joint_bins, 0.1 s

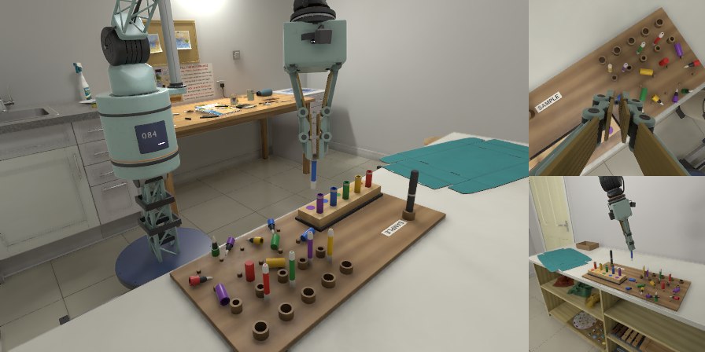R joints -6 49 85 -19 38 63, 980 30 233, 20 -18 -96, -67 -74 1, 9. Torso joints 227. Base. Camera 1399 -447 440, -72 58 -39, 64 76 -5

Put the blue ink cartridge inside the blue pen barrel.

123 128 131 127 125 129 12 128 128 128 128
